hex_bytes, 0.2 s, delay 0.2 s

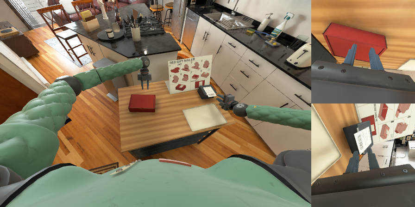R 506 657 523, -16 47 87, -8 -88 46, 24. L -92 655 628, -1 91 -42, 100 0 -2, 34. Base. Head -3 54. Camera 777, 0 82 58, 100 0 0

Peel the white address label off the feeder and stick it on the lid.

81D79F8DD8037E8810C927F98017FE800800800B18801800803800800
